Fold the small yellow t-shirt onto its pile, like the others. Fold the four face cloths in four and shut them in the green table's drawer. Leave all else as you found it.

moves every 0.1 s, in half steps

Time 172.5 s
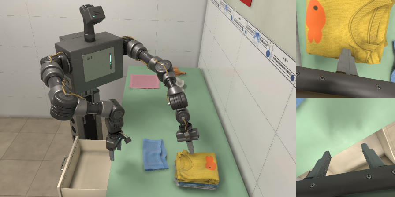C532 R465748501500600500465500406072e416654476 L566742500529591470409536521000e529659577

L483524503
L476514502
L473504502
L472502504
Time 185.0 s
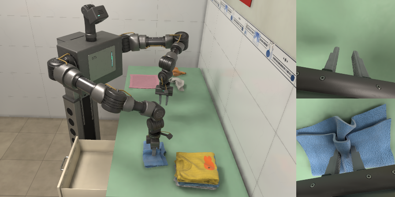C532 R516763520500600500506500400024e465665505 L533735608500600500402500518030e558642657

hold
R500504500500500500491
hold
R498504501500500500494
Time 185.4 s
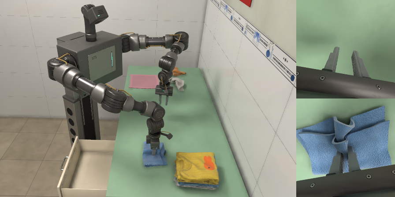C532 R516763520500600500507500400012e465664505 L533735608500600500402500518030e558642656

R498506501500500500494
R499506498500500500495
R499506498500500500495
R497504500500500500495
hold
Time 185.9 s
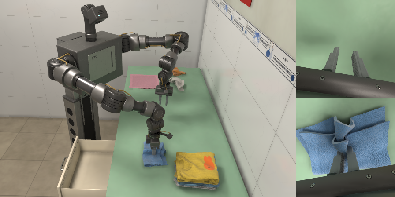C532 R516763520500600500507500400010e465664505 L533735608500600500402500518030e558642656

hold
hold
R500496500
R500488500
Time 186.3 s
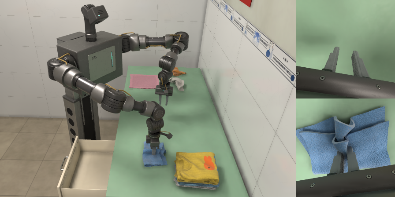C532 R516763520500600500507500400010e465664505 L533735608500600500402500518030e558642657

R500482500
R499478498
R500476500
R498474501
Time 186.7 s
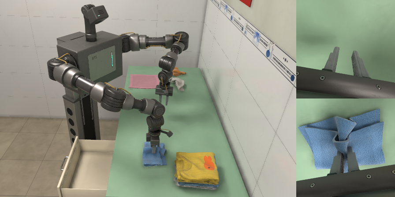C532 R516759520500600500507500400009e464662504 L533735608500600500402500518030e558642657

R496466498
R494454495
R493446490
R491444492
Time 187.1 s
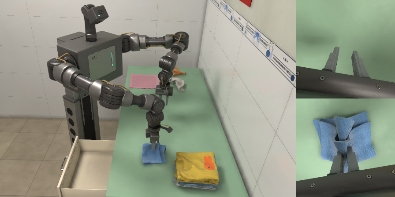C532 R515750519500600500507500400009e463656501 L533735608500600500402500518030e558642657

R491444492
R491444492
R491446492e491448492
R492444493e492440493
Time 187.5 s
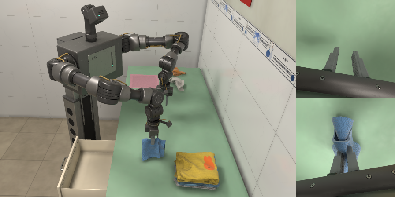C532 R513740518501600500507500400009e461648498 L533735608500600500402500518030e558642657

R492444493e491446494
R492446493e490454493
R494468495e495478496
R498484497
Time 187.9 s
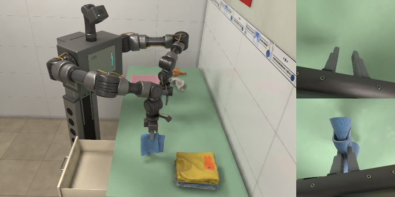C532 R512731517500600500507500400009e459639497 L533735608500600500402500518030e558642656

hold
hold
hold
hold
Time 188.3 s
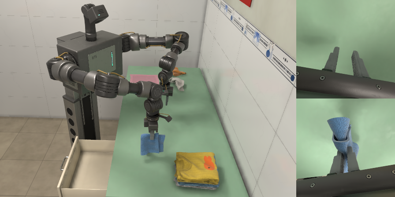C532 R512731517500600500507500400009e459640496 L533735608500600500402500518030e558642656

hold
hold
R500502500
hold
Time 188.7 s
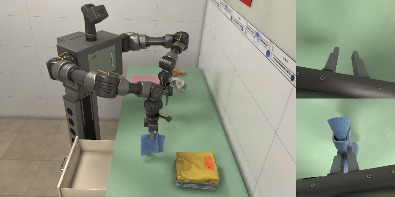C532 R512731517500600500507500400009e459640497 L533735608500600500402500518030e558642656

hold
hold
hold
R465498484497502500500
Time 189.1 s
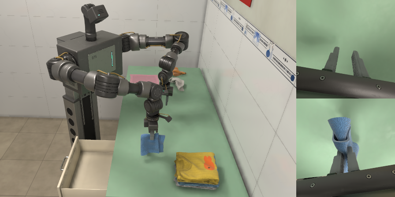C532 R512731517500600500507500400009e459640497 L533735608500600500402500518030e558642656

R429496465494504499500
R404496455493506500500
R400496453493504500500e434468445
R401498454491504502500e439466455
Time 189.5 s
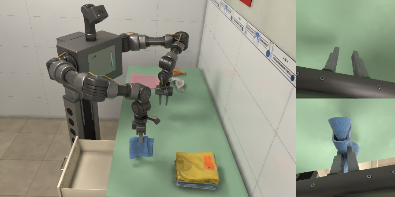C532 R495731508501600495504495400009e448637486 L533735607500600500402500518030e558642656

R405496456491504502500e434468455
R406496458491506502500
R405496456491506502500
R403498453490504500500 L499500498
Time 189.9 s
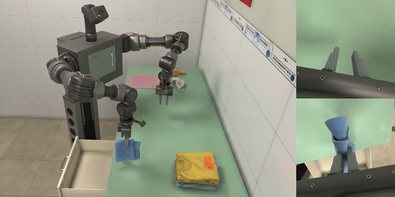C532 R477730500500599490501490401009e435633477 L533735608500600500402500518030e558642657

R404498455490504500500
R403504460490502500500
R402510466491502502500
R400516467491500502500e432506473
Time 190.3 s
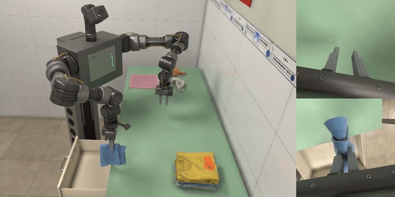C532 R459731493500599484500484401009e421633470 L533735608500600500402500518030e558642656

R403516467490500500500
R400516467490500500500
R399516468490502500500
R399516468488502501500
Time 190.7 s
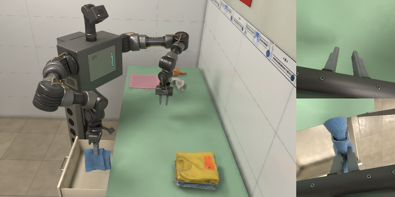C532 R440735487500598478499478402009e406635465 L533735608500600500402500518030e558642656

R407520469488500501500
R433534477488500501500
R464552485488500501500
R484562492486500501500e536546501
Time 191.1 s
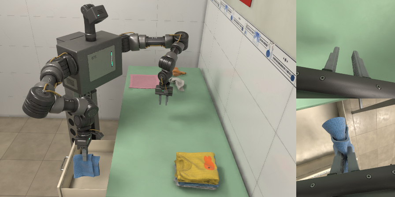C532 R428742483500596471499471404009e397642463 L532735608500600500402500518030e558642656

R490566493486500501500e542550503
R488564494487500500500e537550502
R486568495487500500500e528564504
R489578496e514572505
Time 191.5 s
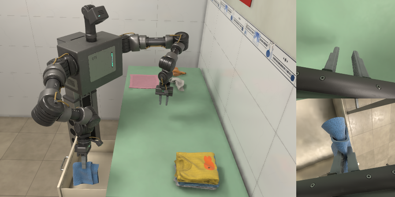C532 R426755482500593464499464407009e403652463 L533735608500600500402500518030e558643657

R496588498e502578506
R499598498e490582507
R502590499e479580508
R497560500e478558507
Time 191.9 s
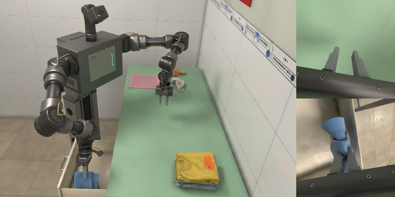C532 R426773481499593463499463407009e403667465 L533735608500600500402500518030e558642656

Re485526504
R500502500
hold
hold
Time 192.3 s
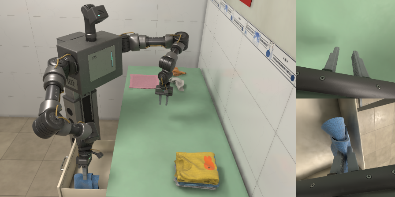C532 R426774481500593463499463407009e400670465 L533735608500600500402500518030e558642656

hold
hold
hold
hold
hold
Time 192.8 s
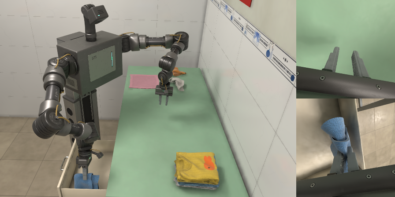C532 R426774481500593463499463407009e400670465 L533735608500600500402500518030e558642656

hold
R500500500497500500500
hold
hold
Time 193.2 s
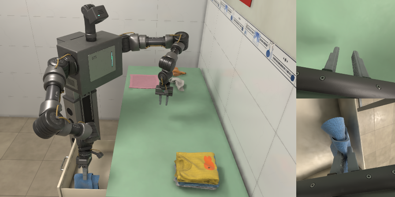C532 R426774481500593463499463407009e401671465 L533735608500600500402500518030e558642656

R500498500
hold
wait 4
R501504512
R501510522496500501500
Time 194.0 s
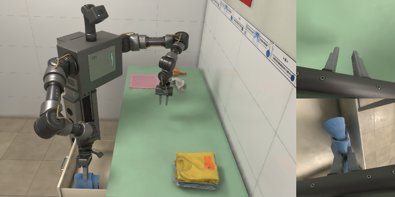C532 R426774483500593462499462407009e401671465 L533735608500600500402500518030e558642656

R500514530493500500500
R500514530493500500500
R500514530
R500514530
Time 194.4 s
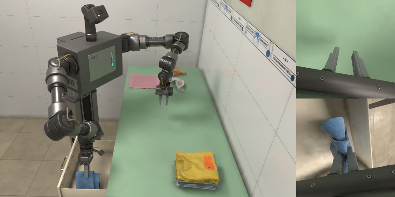C532 R426777488500591459499459409009e410676468 L533735608500600500402500518030e558642656

R498514531497500500500
R500514530
R501514532496500501500
R500514530e553524528
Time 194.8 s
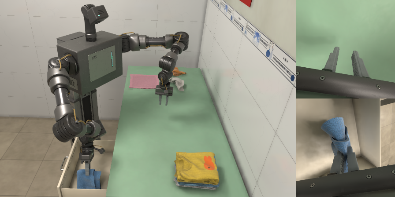C532 R426780494500591458499458409009e417681472 L533735608500600500402500518030e558642656

R500516530e560516530
R499518526e550516530
R499520526497500500500
R499520526
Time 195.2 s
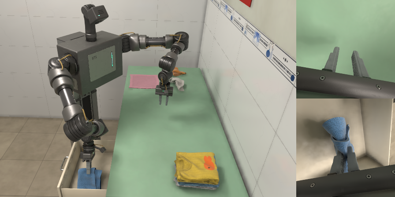C532 R426783499500590457499457410009e426685478 L533735608500600500402500518030e558642656

R500520527e541524535
R501520524497500500500e549516536
R500514517e539510528
Re518506514
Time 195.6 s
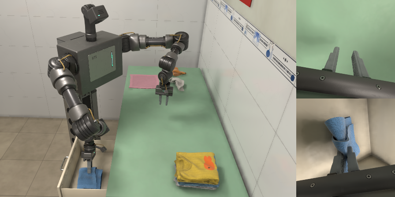C532 R426786503500590456499456410009e434689484 L533735608500600500402500518030e558642656

R500500500498500501500
hold
hold
R502510509500500500500
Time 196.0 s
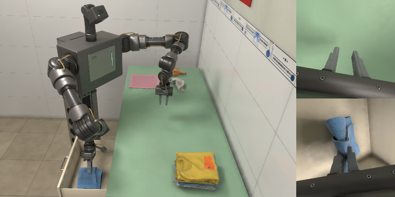C532 R426786503500590456499456410009e434689484 L533735608500600500402500518030e558642656

R500520517503500500500
R500528523504500499500
R500528523506500501500
R500528520507500500500
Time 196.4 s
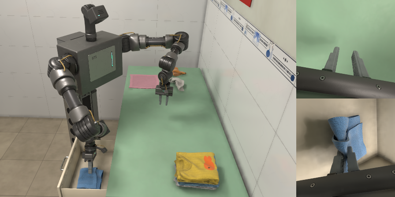C532 R426792508499591459499459409009e434692486 L533735608500600500402500518030e558642656

R500526517510500500500e465512484
R500524513510500500500e452512476
R500522513510500500500e452512479
Re469504486
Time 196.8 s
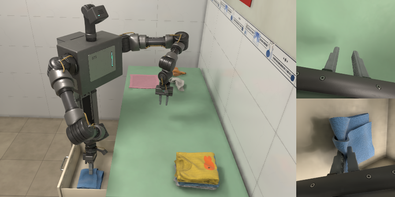C532 R426796510499594465499465406009e427695483 L533735608500600500402500518030e558642656

hold
R501500502502500499500
R500500500
hold
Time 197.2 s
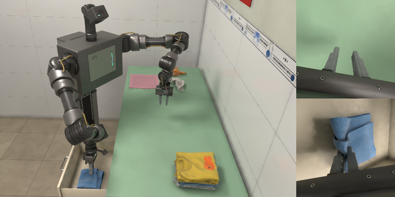C532 R426796510500594465499465406009e425695482 L533735608500600500402500518030e558642656

hold
R499500506504500499510
R500498510510500500517e472496486
R501498514512500499500e464498482
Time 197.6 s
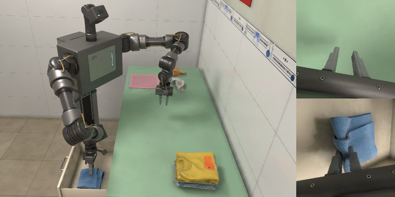C532 R426796511500595469499469405022e423695481 L533735608500600500402500518030e558642656

R501498514513500500524e461500482
R498500514510500500500e466502485
R500498513510500500500e464500485
R500496517513500500500e462498486
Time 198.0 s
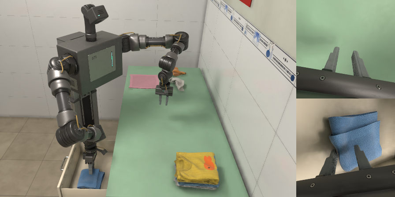C532 R426796514500597475499475403040e417695478 L533735608500600500402500518030e558642656

R499492518516500501500e460496483
R500492520517500500500
R500486517516500498500
R501466504519500498500
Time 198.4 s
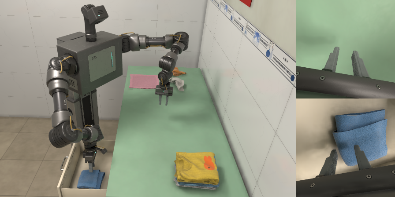C532 R426795517500599484499484401040e410694475 L533735608500600500402500518030e558642656

R502442489520500500500
R500428477520500500500
R501424474520500500500
R499428468514500499500
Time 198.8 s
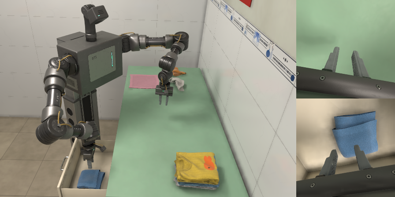C532 R426781513500600499499499400040e400682468 L533735608500600500402500518030e558642656

R502434463
R503438458
R505440456e476442485
R505440456e479442488
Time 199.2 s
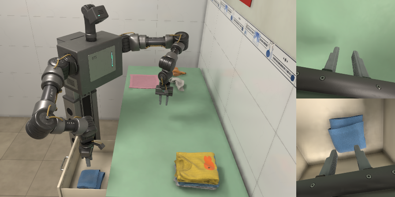C532 R427770507500600500499500400040e393671464 L533735608500600500402500518030e558642656

R503444458
R501462472
hold
hold
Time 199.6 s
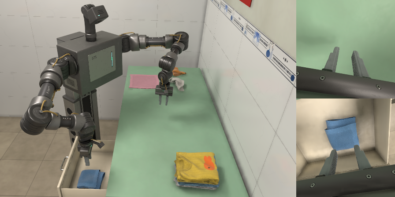C532 R427762501500600500499500400040e389663463 L533735608500600500402500518030e558642656

hold
hold
R500500500
R498520504
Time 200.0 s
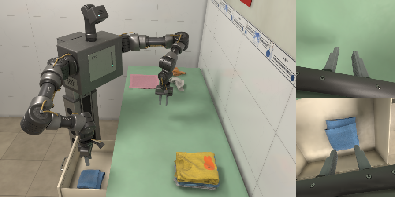C532 R427763501500600500499500400040e389664463 L533735608500600500402500518030e558642656

R496554515
R491586524
R492600529
R490602527
